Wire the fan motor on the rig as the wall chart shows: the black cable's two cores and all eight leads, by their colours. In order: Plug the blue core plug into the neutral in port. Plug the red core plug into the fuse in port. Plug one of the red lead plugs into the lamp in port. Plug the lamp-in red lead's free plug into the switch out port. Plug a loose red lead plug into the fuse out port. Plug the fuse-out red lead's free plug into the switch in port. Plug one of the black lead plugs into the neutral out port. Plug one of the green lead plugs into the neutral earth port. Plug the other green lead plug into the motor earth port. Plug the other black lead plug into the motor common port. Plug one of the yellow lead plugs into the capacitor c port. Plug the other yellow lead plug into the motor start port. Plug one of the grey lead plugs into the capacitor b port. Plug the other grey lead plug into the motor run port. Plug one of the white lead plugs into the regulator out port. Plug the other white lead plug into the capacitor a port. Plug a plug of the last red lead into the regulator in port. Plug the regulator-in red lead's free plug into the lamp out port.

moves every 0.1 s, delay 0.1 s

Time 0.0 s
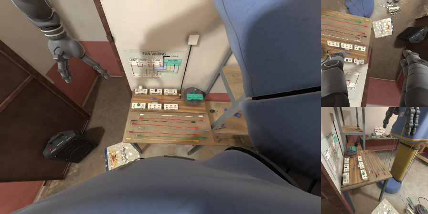C557 R412588353500600500400500492152t500408677i515590678m485590678e519480358

R500499499
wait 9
B497502502
B490507508
B480513515
B470519522
B461525529
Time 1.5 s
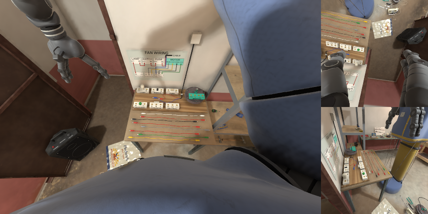C558 R411588352500600500400500492152t500408677i515590678m485590678e517480356

B453530535
B447533539
B444534541
B443535542
B443535542
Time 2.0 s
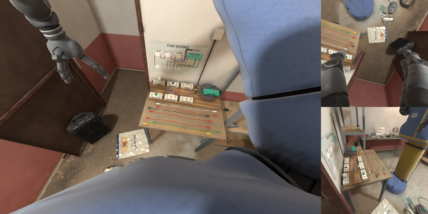C557 R412588352500600500400500492152t500408677i515590678m485590678e515480355

B446534540
B452530536
B459526531
B467521525
B476515518
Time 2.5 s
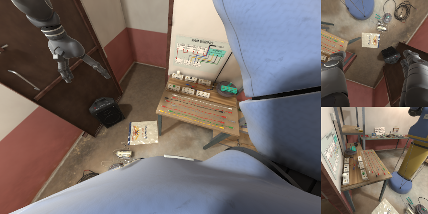C557 R412588353501600500400501492152t500408677i515590678m485590678e518481358

B487508510
hold
R502499500
hold
hold
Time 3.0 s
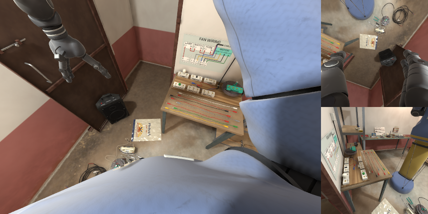C557 R412589353500600500400500492152t500408677i515590678m485590678e518481358

hold
hold
hold
hold
hold
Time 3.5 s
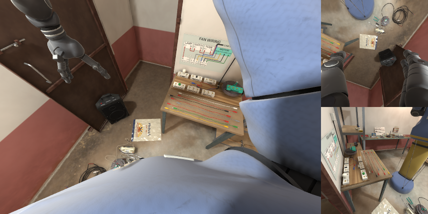C557 R412588352500600500400500492152t500408677i515590678m485590678e519480358

R500497499
R500490498e500493501
R500482498e500484501
R499475498e500478501
R499472498e500477500
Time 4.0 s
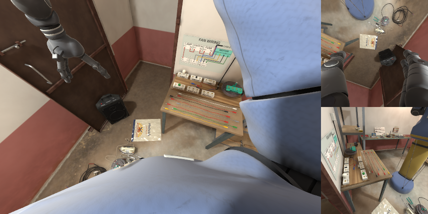C557 R412588352500600500400500492152t500408677i515590678m485590678e519479358

R500472499e500477500
R500475499e500478501
R500477499e500479501
R500481498e499482502
R500488498e499488503
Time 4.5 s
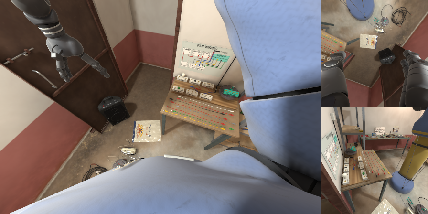C557 R412587352500600500400500492152t500408677i515590678m485590678e519479358

hold
hold
hold
hold
hold
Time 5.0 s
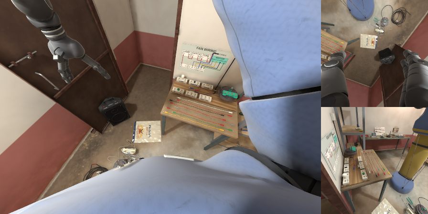C557 R412589352500600500400500492152t500408677i515590678m485590678e519481358

R514518512501511506500t500508500i500492500m500492500e529511515
R528537525502521512500t500512500i500488500m500488500e559529531
R539546532502526516500t500511500i500489500m500489500e574545538
R539546532502526517500t500509499i500490499m500490499e574551534
R538546531502526516500t500506500i500489500m500489500e572553528
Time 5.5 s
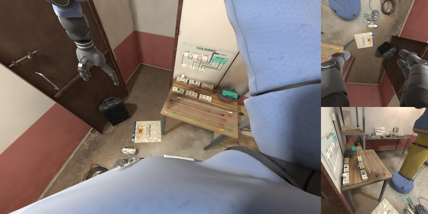C557 R424606365482598506405480525132t500422677i515576678m485576678e544495370

R535546528502526516500t500506500i500489500m500489500e567553521
R533546527502526516500t500506500i500488500m500488500e566555516
R533546528502526515500t500507500i500489500m500489500e563556511
R534547529502526515500t500508500i500489500m500489500e560557506
R535548529502527515500t500508500i500488500m500488500e557559502
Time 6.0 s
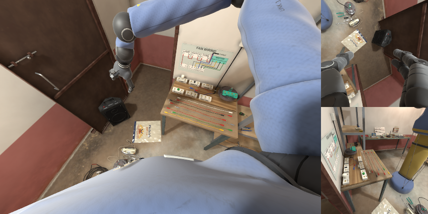C557 R440627379463591521432458560106t500431677i515560678m485560678e571517377

R534547530503527516500t500509500i500488500m500488500e555561498
R534547530503526516500t500509500i500488495m500488495e554561494
R533547529503526515500t500509499i500488488m500488488e550563490
R533547529503526515500t500509500i500487483m500487483e548563486
R533547529503526515500t500509499i500489487m500489487e545565481
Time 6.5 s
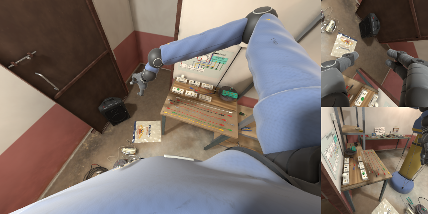C557 R459654397455576547486442580069t500446677i515537667m485537667e601553373

R533548529503526516500t500512491i500490493m500490493e541564477
R532547530503526516500t500512487i500490498m500490498e536561476
R533547530503527516500t500512484i500493500m500493500e528555477
R533547530504527515500t500511490i500495500m500495500e520550479
R530543527504524514500t500508495i500495500m500495500e510542483
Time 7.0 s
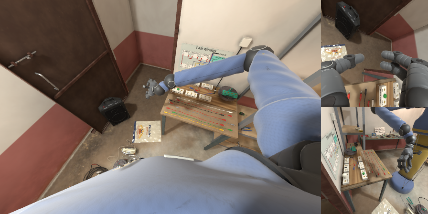C557 R475676412463564567535443574038t500464661i515525660m485525660e615577365

R519527517503515509500t500506499e504526490
R506510506502506504500t500505500i500498500m500498500e501509497
R499499501t500506500
Rt500504499i500499499m500499499
Rt500508497i500494498m500494498
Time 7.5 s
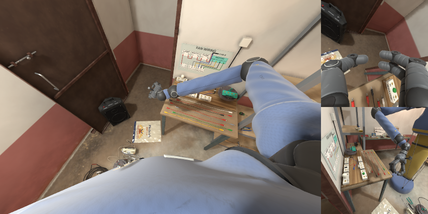C557 R482686418469558575554446564024t500474659i515521660m485521660e617589360

Rt500501500i500499500m500499500
R498498499t500506498i500496499m500496499
R497497499t500500501i500503501m500503501
hold
R498498499t500498502
